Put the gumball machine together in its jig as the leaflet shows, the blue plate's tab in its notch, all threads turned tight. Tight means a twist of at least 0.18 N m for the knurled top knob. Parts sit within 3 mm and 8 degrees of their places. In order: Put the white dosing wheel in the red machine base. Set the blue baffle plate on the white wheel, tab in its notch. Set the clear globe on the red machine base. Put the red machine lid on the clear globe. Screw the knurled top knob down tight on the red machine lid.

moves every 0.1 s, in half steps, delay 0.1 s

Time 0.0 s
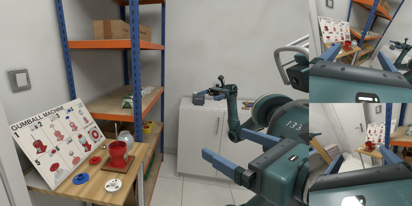C517 R572561474414507449449501586110e633629489 L538547328451508587586489550110e599608265

hold
R500498500 L500498500
R500490500e500490500 L500490500e500490500
R500480500e500480498 L500480500e500480500
R500472500e502470498 L500470500e500470502
R500462500e502462500 L500464500e500462500
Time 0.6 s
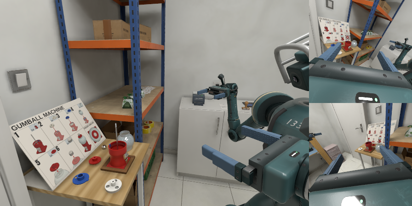C517 R572558474414507449449501586110e633627489 L538545328451508587586489550110e599605264

R500454500e499456504 L500454500e500454498
R500448500e496450509 L500448500e497448495
R500454500e499454506 L500454500e498454498
R500456500e500458502 L500458500e500458500
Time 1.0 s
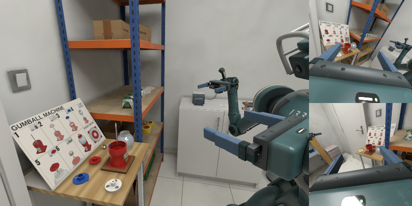C517 R572548474414507449449501586110e633617491 L538535328451508587586489550110e598595264

R500458500e500458500 L500458500e500458500
R500458500e500458500 L500458500e500458500
R500462500e500462498 L500462500e500462502
R500462500e500462498 L500462500e500462500
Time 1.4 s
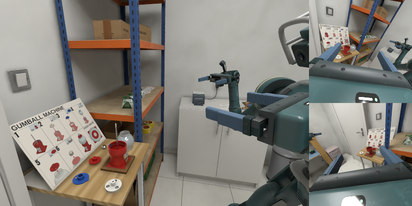C517 R572538474414507449449501586110e633608491 L538525328451508587586489550110e598586264

R500462500e500462498 L500462500e500462500
R500460500e500460500 L500460500e500460500
R500460500e500460500 L500462500e500462500
R500460500e500460500 L500460500e500460500
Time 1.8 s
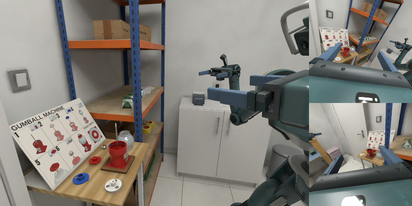C517 R572530474414507449449501586110e633599491 L538516328451508587586489550110e598577264

R500462500e500462498 L500462500e500462502
R500462500e500462498 L500462500e500462502
R500462500e502462500 L500462500e500462500
R500460500e500460500 L500460500e500460500
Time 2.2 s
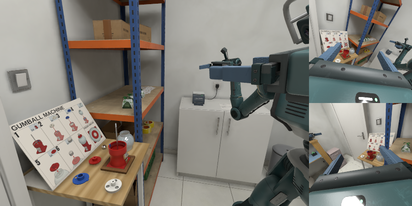C517 R572521474414507449449501586110e633590491 L538508328451508587586489550110e598568264

R500460500e500460500 L500460500e500460500
R500460500e500460500 L500460500e500460500
R500460500e500460500 L500460500e500460500
R500460500e500460500 L500460500e500460500
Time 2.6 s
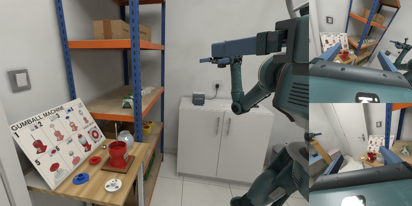C517 R572512474414507449449501586110e633581491 L538499328451508587586489550110e598559264

R500462500e500462498 L500462500e500462502
R500468500e502466491 L500468500e503468503
R500478500e504476489 L500478500e503478505
R500488500e503486493 L500488500e501488504
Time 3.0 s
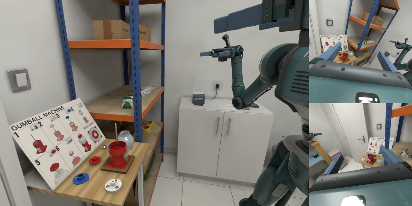C517 R572504474414507449449501586110e633573490 L538490328451508587586489550110e599551264

L500494500
hold
hold
hold
B502500498
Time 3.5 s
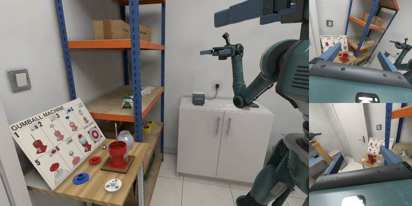C517 R572502474414507449449501586110e633571489 L538489328451508587586489550110e599549265

B508502491
B519504481
B531506469
B541507458
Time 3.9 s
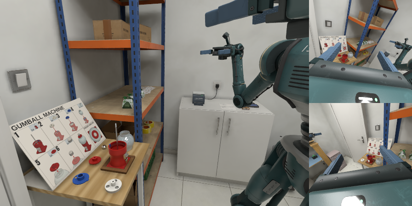C517 R572502476413507451451501587110e632571489 L533488331453507588587490547110e591549266

B549508450
B555509443
B559510439
B563510435
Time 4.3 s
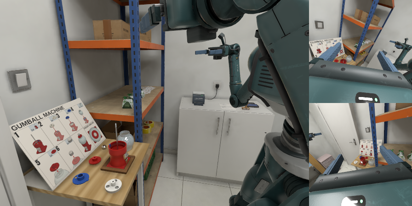C517 R565502487407507465465501594110e627571491 L505489350467508594594489534110e553549276

B564510435
B562509436
B557508441
B552508446
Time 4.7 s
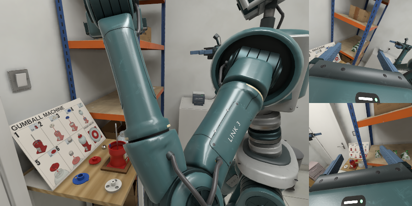C517 R558502503402507484484501599110e621571494 L472489381487508599598489514110e506549298

B545508453
B536507462
B526505473
B515503484
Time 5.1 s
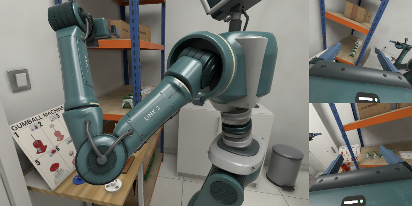C517 R556502516400507499499501600110e617571497 L453489407502508600599489499110e474549321

hold
hold
hold
hold
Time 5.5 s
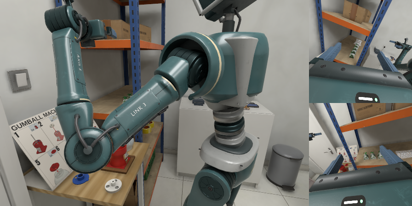C517 R557502518400507502502501600110e617571498 L450489412504508600599489497110e468549326

hold
L500514498498502500460
L502530491494502501460
L503558487490504502460
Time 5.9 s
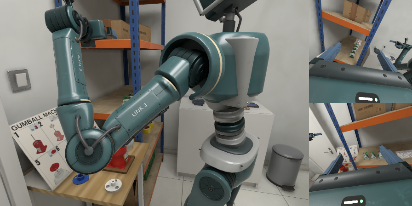C517 R557502518400507502502501600110e617571498 L450490412505508600599490496108e469550326

L504582483486508503460
L503598479484510502460
L505606476482510502460
L505610474480510504500
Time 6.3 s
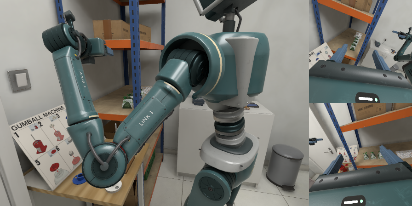C517 R557502518400507502502501600110e617571498 L451507408510517598599491492072e476560327

L505610474481510506500
L505610474480510504500
L505612474479510505500
L505610474479510507500
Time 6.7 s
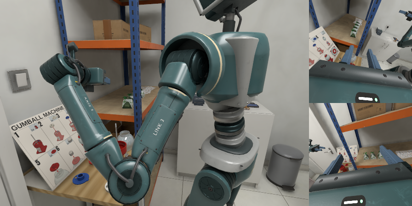C517 R557502518400507502502501600110e617571498 L453531402516531594599493485041e489568326

L503608475481510506500
L503608475481510506500
L504610472481510506500
L504608472481508506500
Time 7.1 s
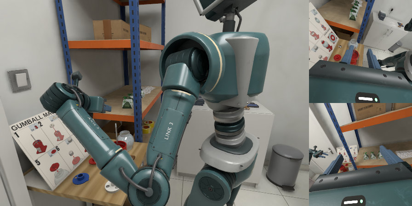C517 R557502518400507502502501600110e617571498 L454556397521545586598495479041e499572323

L503606475481508508500
L502608473481510508500
L502610473483510508500
L502610473483510508500
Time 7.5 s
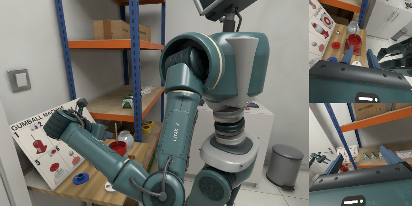C517 R557502518400507502502501600110e617571498 L455580391525558578596497472041e507572321

L502606473482510510500e518504498
L502600473484508510500e515504501
L501588477485506507500e510502500
L502564483489506505500e504500501
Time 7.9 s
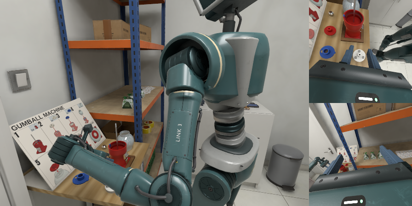C517 R557502518400507502502501600110e617571498 L455604385526568568594499465041e511573320

L500538490493504504500
L499518496
hold
hold
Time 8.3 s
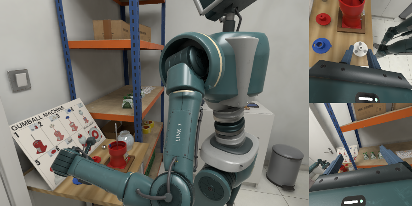C517 R557502518400507502502501600110e617571498 L456614382526573563592500462041e511573320

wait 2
L503506503
L506516509
L511528514
L515536519
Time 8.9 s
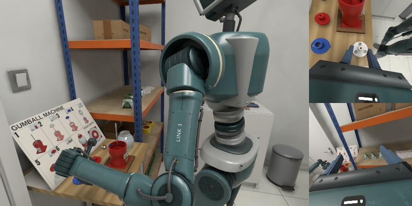C517 R557502518400507502502501600110e617571498 L457616383526573563593500462041e512573321

L513538520
L512536518
L509530514
L506526509
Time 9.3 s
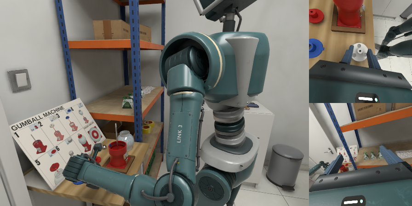C517 R557502518400507502502501600110e617571498 L460624387526573563593500462041e514575323

L503522505
L501516506e505508511
L501508504
L500502500
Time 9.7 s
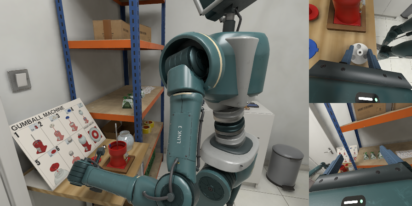C517 R557502518400507502502501600110e617571498 L461629389526573563592500462041e514577325

hold
L500500500500500500460
L500500500
hold
hold
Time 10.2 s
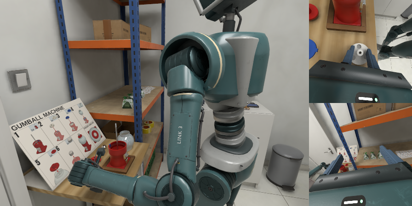C517 R557502518400507502502501600110e617571498 L461629389526573563592500462031e514577326

hold
hold
hold
hold
L500488500
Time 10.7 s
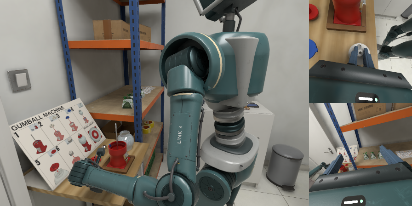C517 R557502518400507502502501600110e617571498 L461629389526573563593500462017e514577326

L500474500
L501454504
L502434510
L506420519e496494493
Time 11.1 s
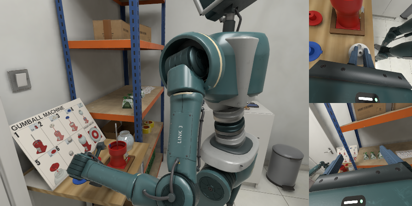C517 R557502518400507502502501600110e617571498 L461621390526573563593500462017e514576324

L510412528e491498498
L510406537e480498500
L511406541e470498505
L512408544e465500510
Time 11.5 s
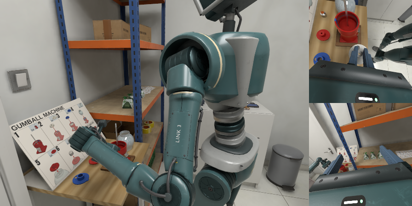C517 R557502518400507502502501600110e617571498 L462601396526574563593500462006e512575323

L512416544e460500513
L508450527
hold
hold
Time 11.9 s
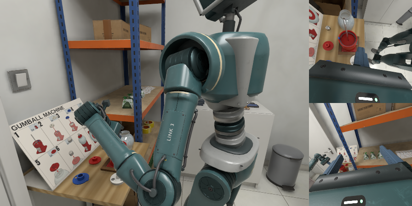C517 R557502518400507502502501600110e617571498 L464587403526574563593500462000e504575325

L499508496500498500540
L498520492500496500500
L495538485500494500500
L492556475500490500500
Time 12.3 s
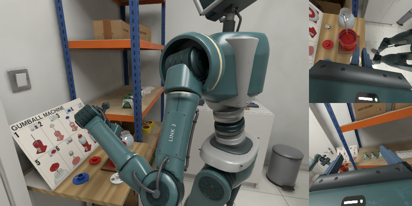C517 R557502518400507502502501600110e617571498 L464590402525573563593500464013e506575324

L491570469500486500500
L491578467500486500500
L489572470500488502500e544508505
L490562474500488502500
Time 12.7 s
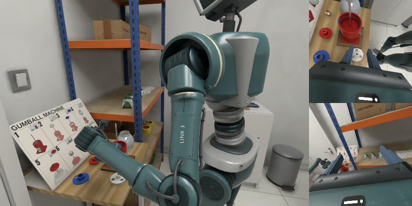C517 R557502518400507502502501600110e617571498 L462606395519573566596500473040e515575323

L494542481500492500500
L497526488500496500500
L499512496
hold
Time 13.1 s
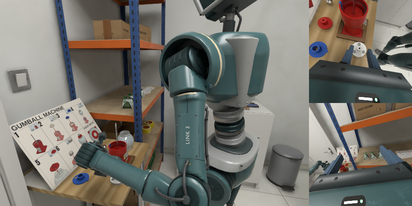C517 R557502518400507502502501600110e617571498 L461614392515573567598500478040e521576324

L500500500
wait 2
L501508504500498500500
L502516510
L503526516
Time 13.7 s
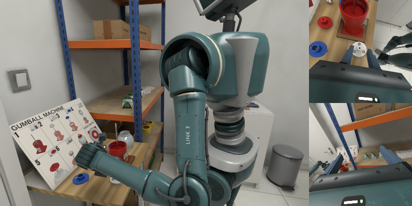C517 R557502518400507502502501600110e617571498 L461615392514573567598500479040e521577324

L504536520
L505538521
L504534518
L503530514
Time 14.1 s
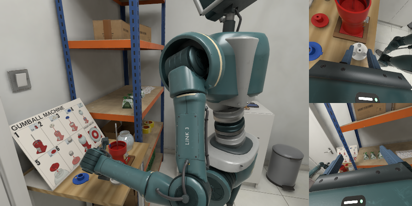C517 R557502518400507502502501600110e617571498 L462622396514573567598500479040e522578327

L502526510
L502520508
L501516506e503506512
hold
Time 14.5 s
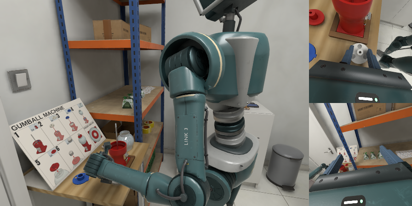C517 R557502518400507502502501600110e617571498 L463628399514573567598500479040e522580329

L500502500
hold
L500500500500500500460
hold
hold
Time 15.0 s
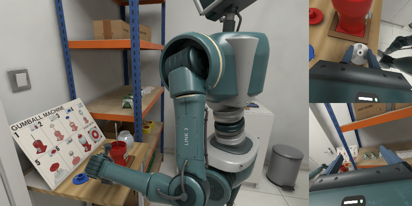C517 R557502518400507502502501600110e617571498 L463629399514573567598500479040e522580330

hold
hold
hold
hold
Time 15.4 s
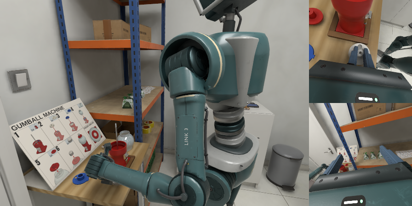C517 R557502518400507502502501600110e617571498 L463629399514573567598500479017e522580330

hold
L500488500
L502474500
L508454500
L518438500500502500500
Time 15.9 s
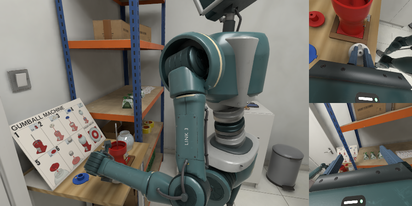C517 R557502518400507502502501600110e617571498 L463625399514573567598500479017e522580329

L537426500500506500500e516488480
L553420500500508498500e524488480
L551416509500510498500e513490483
L541410520502510500500
